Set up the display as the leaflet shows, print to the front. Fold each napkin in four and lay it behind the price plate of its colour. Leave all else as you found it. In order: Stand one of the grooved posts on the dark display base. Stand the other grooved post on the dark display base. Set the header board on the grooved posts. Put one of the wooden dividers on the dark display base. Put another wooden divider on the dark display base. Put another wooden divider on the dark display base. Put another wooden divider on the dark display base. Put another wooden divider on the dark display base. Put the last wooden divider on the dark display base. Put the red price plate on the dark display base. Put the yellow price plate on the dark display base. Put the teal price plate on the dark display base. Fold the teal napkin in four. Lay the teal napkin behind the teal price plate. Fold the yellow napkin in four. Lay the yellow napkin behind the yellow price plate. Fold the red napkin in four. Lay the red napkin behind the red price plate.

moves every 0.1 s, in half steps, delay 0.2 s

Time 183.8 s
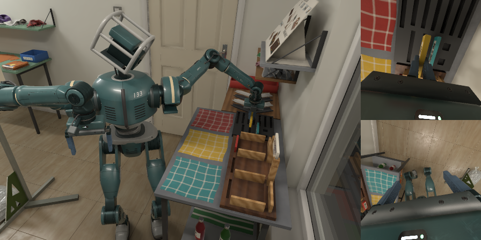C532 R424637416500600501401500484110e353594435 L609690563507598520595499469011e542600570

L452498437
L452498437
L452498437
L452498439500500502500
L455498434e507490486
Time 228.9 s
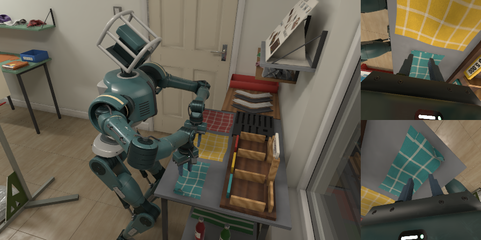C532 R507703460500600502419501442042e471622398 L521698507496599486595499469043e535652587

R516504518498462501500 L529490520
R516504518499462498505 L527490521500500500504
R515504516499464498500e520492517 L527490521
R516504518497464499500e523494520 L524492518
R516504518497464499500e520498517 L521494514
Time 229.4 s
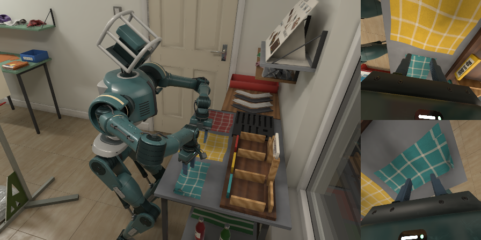C532 R512704464500600501443501418048e477623402 L528695512496599486595499469048e534649593

R515502516499466498500 L516494512
R512502511500476500500 L511494507
R506502506500484500503 L506496505
R503502503
L503500501
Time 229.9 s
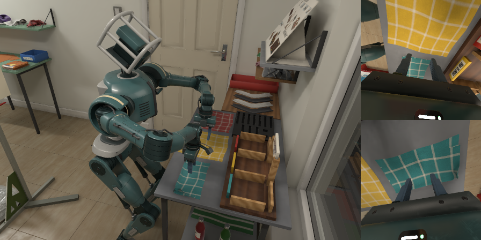C532 R515704468500600500467500405049e482622407 L533693515496599486595499469048e534648597

hold
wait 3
R500506500
R498514501
R496526499
R496536499
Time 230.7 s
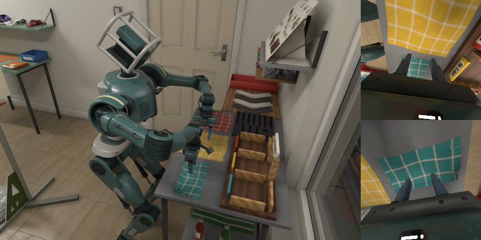C532 R516705468500600500469500405051e482622407 L533693516496599486595499469048e534648597

R496540499
R496540499
R497530499
R500520500
hold
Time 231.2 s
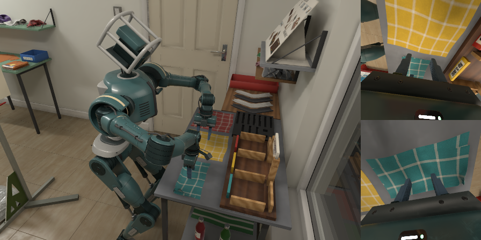C532 R514714468500600500469500405051e483627408 L533693516496599487595499469048e534648597

R500504500
hold
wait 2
R500502500
R500504500
R500506500
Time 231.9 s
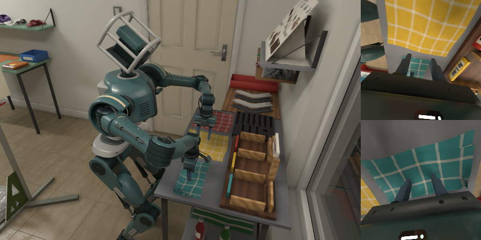C532 R514717468500600500469500405051e483629408 L533693516496599487595499469048e534648597

R500506500
R500506500
R500506500
R500506500
R500506500
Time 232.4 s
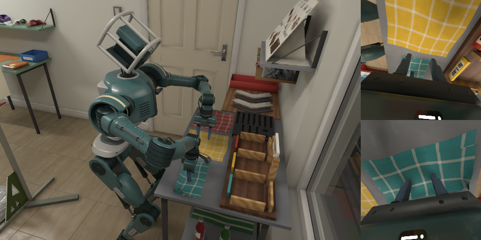C532 R514718468500600500469500405051e484630408 L533693516496599486595499469048e534648597

R500504500500500500497
R500506500500500500509
R500506500500500500490
hold
hold
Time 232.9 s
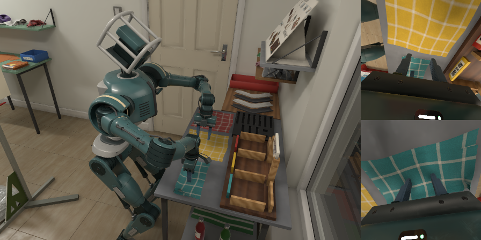C532 R514719468500600500469500405050e484630408 L533693516496599486595499469048e534648597

R500506500500500500509
hold
L500500500
hold
hold
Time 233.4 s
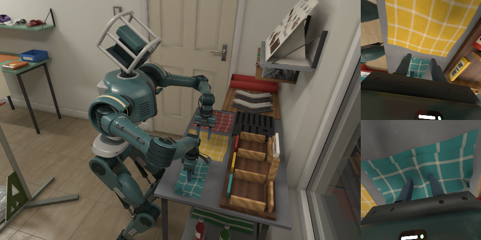C532 R514719468500600499470499405041e484630409 L533693516496599486595499469048e534648597

hold
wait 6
R499498498 L501500502
R499490498 L502500508
R501478504 L505500515
R504468511503500501500 L507500523
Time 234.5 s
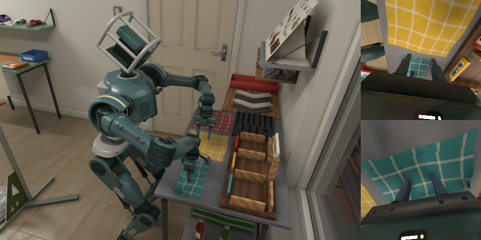C532 R514718468500600499470499405050e484630409 L533693516496599487595499469048e533648598

R508470525 L510500531498500501500
R511476534500502500494 L511500536
R514486544500502500500 L512500538
R515492550 L514500538
R518498551 L514500538501498502500
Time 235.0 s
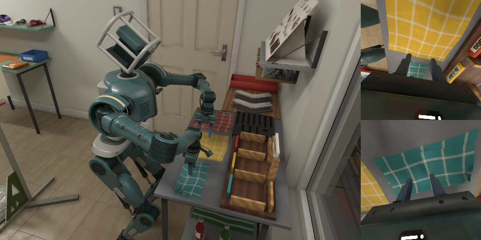C532 R516712474500600500469500405044e486628411 L536693524496599486595499469048e531647604

R519498553 L512500538
R516500552 L512502538498500501500
R515506550 L512502538
R514516544 L511500534
R513520536 L510500526
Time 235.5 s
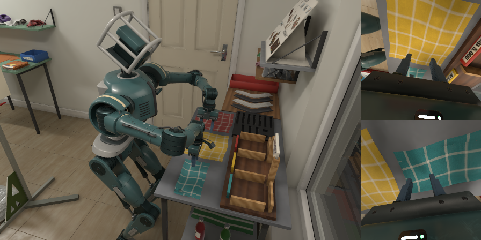C532 R521711487499600500469500405044e494629421 L539693534496599485595500470048e526646614

R510518524 L507500517
R505514515 L504500511
R502508508 L502500506
hold
hold
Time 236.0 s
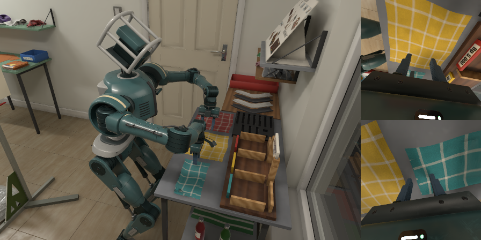C532 R523715494500600500469500405044e498633429 L541693539496599485595500470048e523644619

hold
R500508500e501498502
R500514500
R500512500
hold
hold
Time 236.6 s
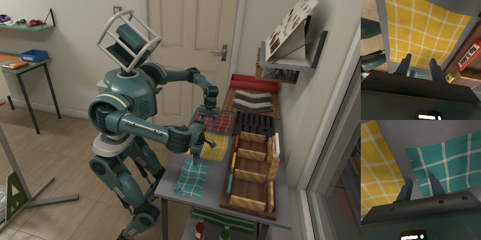C532 R523717495500600500469500405044e499633430 L541693539496599485595500470048e522644619

hold
R500500500
R500504500
R500506500
R500506500
R500506500
R500506500
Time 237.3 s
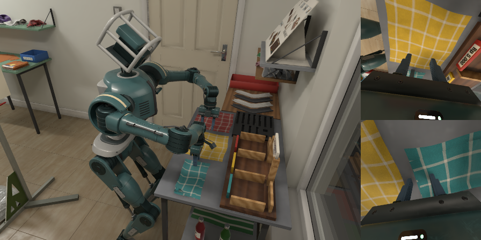C532 R523718495500600500469500405044e499634430 L541693539496599485595500470048e522644619

R500506500
hold
R500506500500500500495
R499506496
R498506494502500499490
R498506492
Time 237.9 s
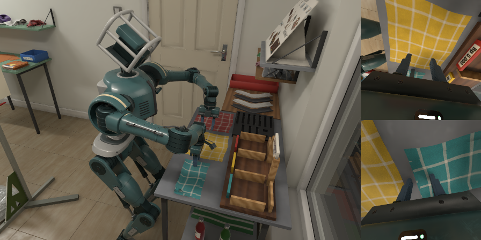C532 R523719495500600500469500405045e499634431 L541693539496599485595500470048e522644619

R498506492500500500485
R497506490
R497504490500500500482
R498504494
R499504496502500499490
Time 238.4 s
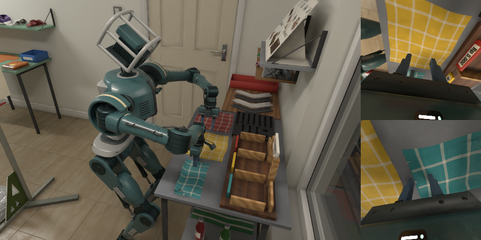C532 R523719493500600500469500405034e498634429 L541693539496599485595500470048e522644619

R498506494
R498506494502500499497
R498504492
R498506492500500500494
R496506489500500500494
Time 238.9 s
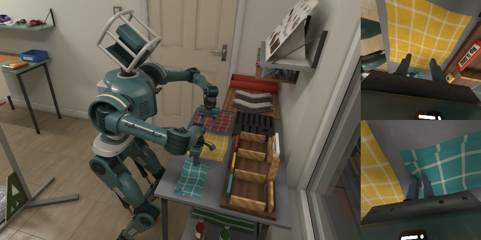C532 R522719492500600500469500405013e498634428 L541693539496599485595500470048e522644619

R497506490
R498504492498500501495
R498506494
hold
hold
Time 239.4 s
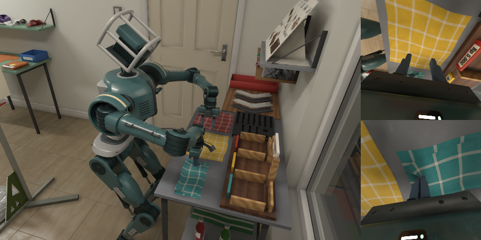C532 R522719490500600501469501405002e497633426 L541693539496599485595500470048e522644619

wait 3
R500506500501500502512
R502506506
R503506510500500500518
R503506510
R502506506
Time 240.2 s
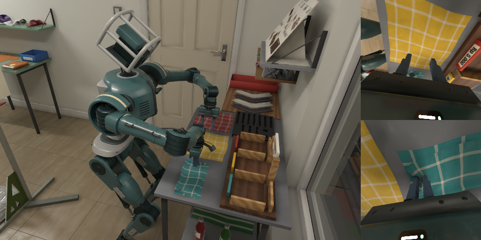C532 R522719491500600501469501405014e497634427 L541693539496599485595500470048e522644619

hold
R501506502500500500497
hold
R501506502502500499509
hold
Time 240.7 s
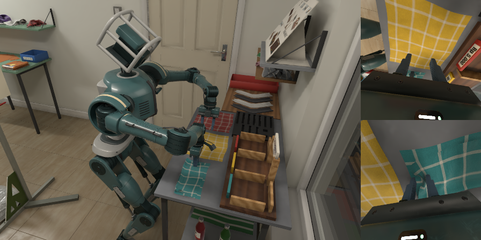C532 R523719492500600500469500405026e498634428 L541693539496599485595500470048e522644619

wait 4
R499504503500500500500
R499506503498500501500
R501506502496502501500
R501506502496502501500
R501504502496500501500
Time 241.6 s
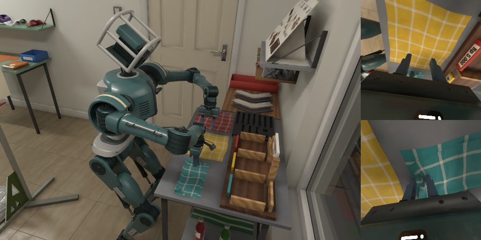C532 R523719492500600498469498405024e498634429 L541693539496599485595500470048e522644619

hold
R500506500
hold
hold
hold
hold
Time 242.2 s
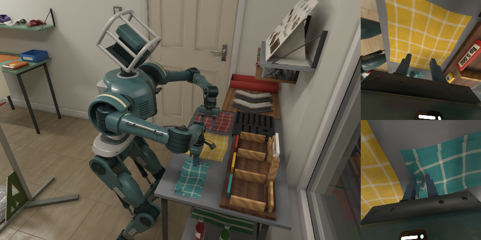C532 R523719492499600497469496405024e499633430 L541693539496599485595500470048e522644619

hold
hold
R501506502503500501500
R501506502504500501500
R500508500
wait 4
R500508500500500500492
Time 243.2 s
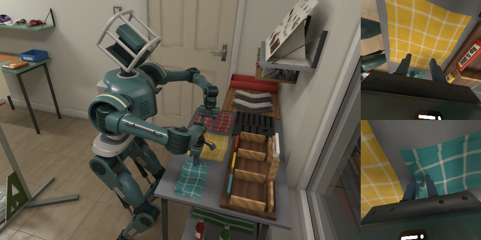C532 R523719492499600499469498405024e498634429 L541693539496599485595500470048e522644619

R499508498
R499508496498502501500
hold
R498508494498500501496
R497508490498500501500
hold
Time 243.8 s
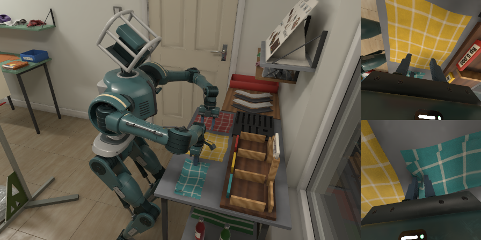C532 R523719493499600498469498405014e498634429 L541693539496599485595500470048e522644619

hold
hold
R498510492
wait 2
R497508490496500501500
R496508487494500502500
R495508483492500502494
R495508483492502502493
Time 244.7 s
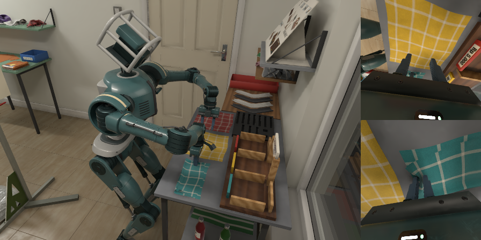C532 R522719492499600498469498405013e498634429 L541693539496599485595500470048e522644619

R495508485493502504495
hold
R498506492496500501495
R498508492
hold
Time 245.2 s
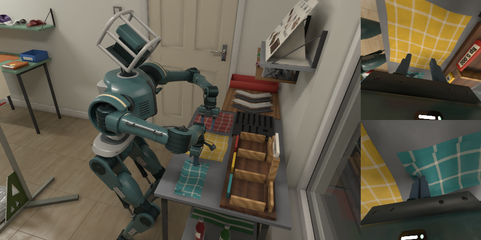C532 R522719490498600495469495405002e498633429 L541693539496599485595500470048e522644619

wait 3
R499496496498500501500
R498490494
R498482494
R496476495
R498470494
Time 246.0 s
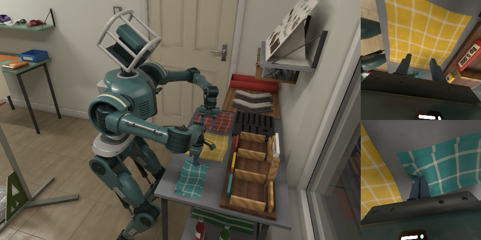C532 R522718490498600494469494405002e498632429 L541693539496599485595500470048e522644619

R498468494
R496472495
R498478494
hold
hold
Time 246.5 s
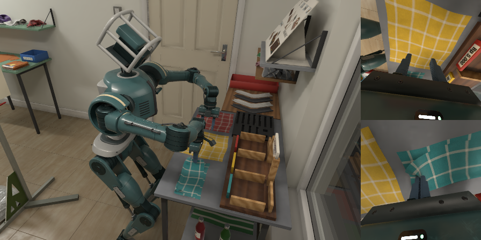C532 R521711488498600494469494405002e497628426 L541693539496599485595500470048e522644619

hold
R500500500
hold
R500506500
R501514502502500499500
R500522506504500501500
R502526506504500499500
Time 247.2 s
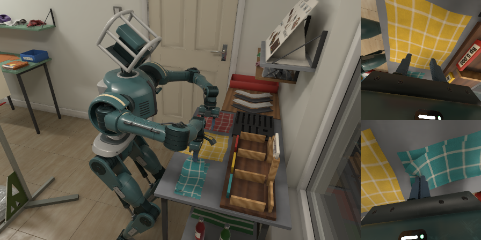C532 R521709488498600494469494405002e497627426 L541693539496599485595500470048e522644619

R501522504504500499500
R501516504504500499500
R501510502
hold
hold
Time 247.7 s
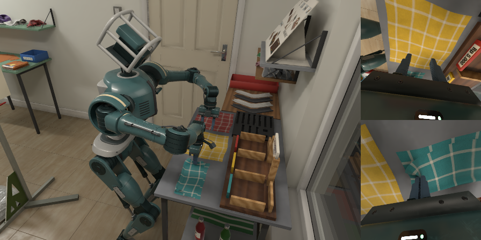C532 R521715489499600497469497405002e497631426 L541693539496599485595500470048e522644619

hold
R502500506500500500518
R504500511500500500538
R504500513
R504500511500500500540
R503500510500500500532
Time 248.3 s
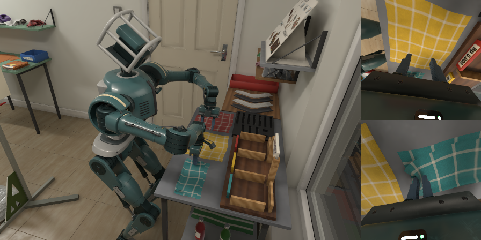C532 R522715490499600498469497405015e497632427 L541693539496599485595500470048e522644619

R502500508
hold
hold
hold
hold
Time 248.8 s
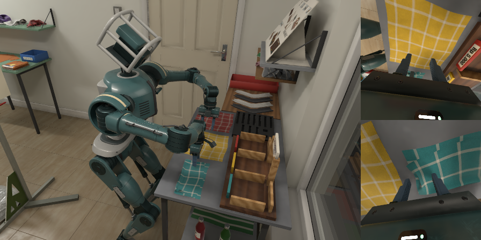C532 R522715492499600497469497405056e498632429 L541693539496599485595500470048e522644619

hold
R499504496
R497508490
R497510490
R498510494
hold
R500504500
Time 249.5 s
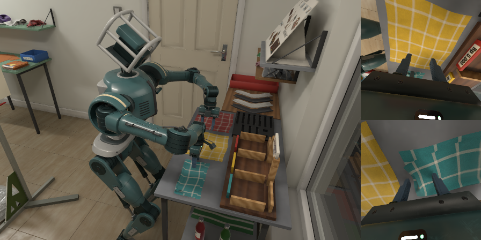C532 R522717491499600498469497405056e498633428 L541693539496599485595500470048e522644619

hold
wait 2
R500502500
R500504500
R500506500
R500506500
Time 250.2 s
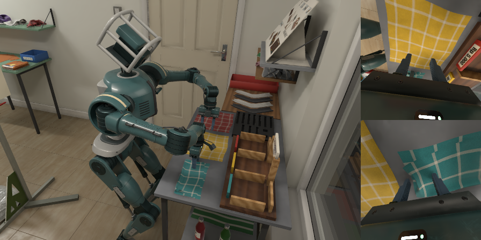C532 R522718491499600498469497405056e498633428 L541693539496599485595500470048e522644619

R500508500
R500508500
R500508500
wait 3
R499506498
R498506494500500500495
R498506492
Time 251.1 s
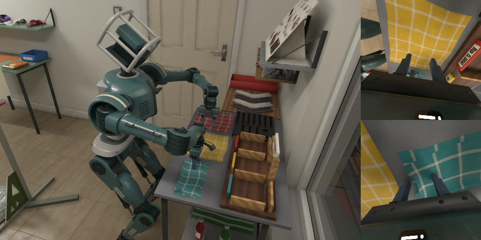C532 R522719491499600497469497405056e498634428 L541693539496599485595500470048e522644619

R498506492500500500495
R497506490498500501493
R498506492498500501492
R497506490
R497506490500500500495
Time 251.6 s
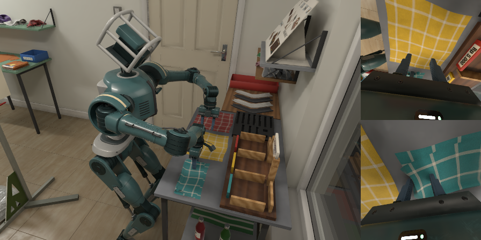C532 R521719489499600497469497405044e497634427 L541693539496599485595500470048e522644619

R496506489
R497506490498500501496
R496506489
hold
R498506492
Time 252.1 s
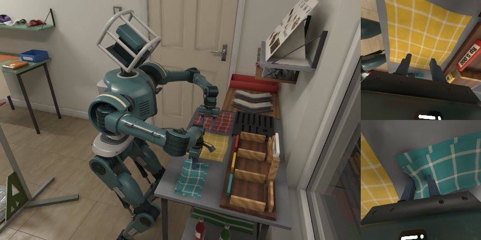C532 R521719488499600497469496405030e497633426 L541693539496599485595500470048e522644619

hold
hold
R499508496
hold
hold
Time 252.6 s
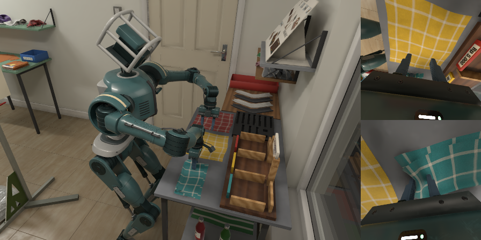C532 R521719487499600496469496405030e497633426 L541693539496599485595500470048e522644619

R498508494498500501492
R498506492496500501500
R497506490496500501490
R498508492496500501500
R497508490496500501492
R496506489494500502500
R496506489494500502494
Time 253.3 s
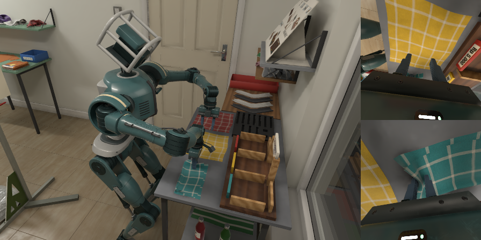C532 R520719486498600494469494405015e497633426 L541693539496599485595500470048e522644619

R496508487492500502494
R496508489492500502500
R496506489
hold
hold
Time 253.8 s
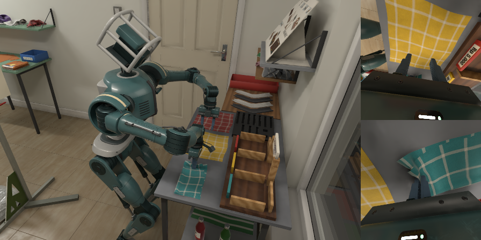C532 R520719485497599490470490405004e497632427 L541693539496599485595500470048e522644619

hold
hold
R498508492
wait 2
R499496496
R498490492
R498482494
R498476494
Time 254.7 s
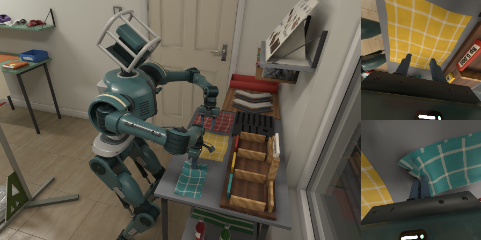C532 R520718484496599489470489405003e497632427 L541693539496599485595500470048e522644619

R498470492
R496468489
R496470489
R497476490
R498486494
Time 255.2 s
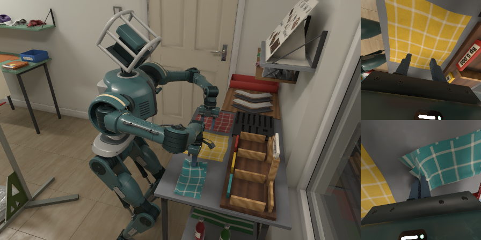C532 R519711482497599489470488405003e496628424 L541693539496599485595500470048e522644619

hold
hold
hold
R499496496503500501500
R498492492504500499500
R498482486508500498500
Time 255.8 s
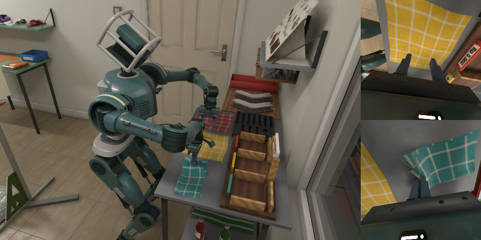C532 R519709481496599489470489405003e495626422 L541693539496599485595500470048e522644619

R495476483511500496500
R493472477515502495500
R492474475515500495500
R493478471517500495500
R490484469517500495500
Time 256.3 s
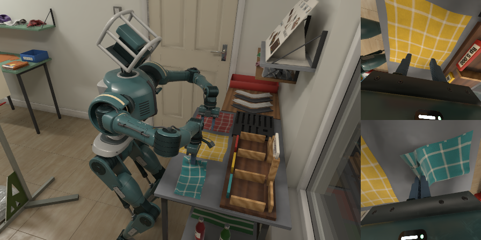C532 R517703476499600499469499405003e489624414 L541693539496599485595500470048e522644619

R490488468519500494500
R490492468519500494500
R489498466519500494500
R490504468521500493500
R490508468523500493500
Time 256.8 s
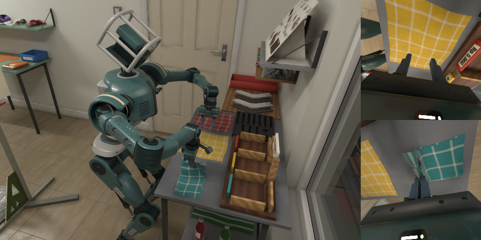C532 R515700468505599515469516406003e475625400 L541693539496599485595500470048e522644619

R490512468523500493500
R490516469521500493500
R493520471519500494500
R494522473519500494500
R493522477517500495500
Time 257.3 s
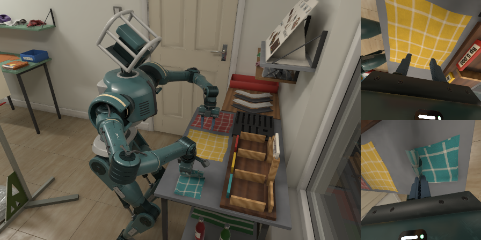C532 R512703460511593534471536411003e457630390 L541693539496599485595500470048e522644619

R495516483513500496500
R499510490510500497500
R501506496
hold
hold
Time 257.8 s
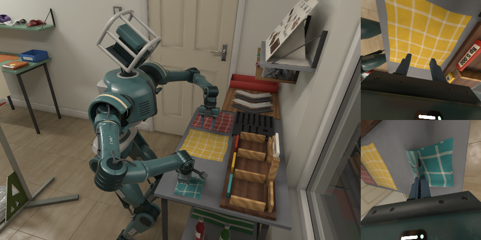C532 R511707455514588546473548417003e447634387 L541693539496599485595500470048e522644619

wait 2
R497504499502500499500
R497508499504500499500
R496516495506500498500e493500498
R498522494508500498500
R498524492509500495500
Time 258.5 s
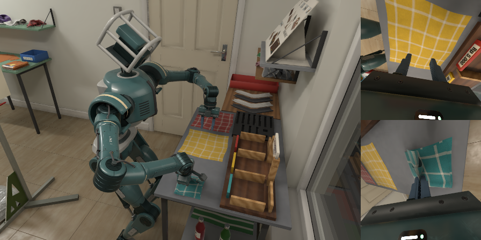C532 R510708455515587547473549417003e446634387 L541693539496599485595500470048e522644619

R496524493509500495500
R496520495508500498500
R499514496
R499506498502500499500
R500502500
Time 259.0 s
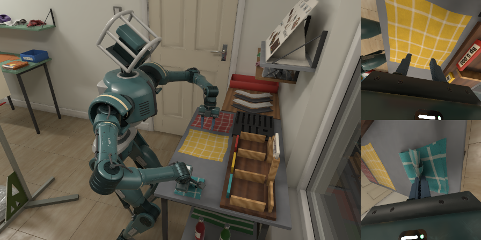C532 R509714453517583553474556421003e444637387 L541693539496599485595500470048e522644619

hold
hold
R501496504500500500511
R503494510500500500525
R504492511
R504490511500500500522
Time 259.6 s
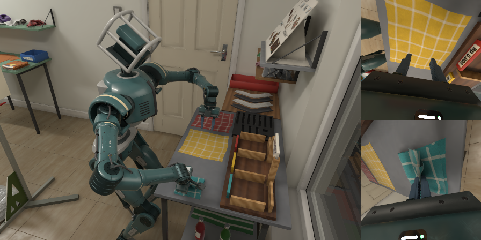C532 R509714453517583554474556421009e443637387 L541693539496599485595500470048e522644619

R504490511
R504492511
R502496508
hold
hold
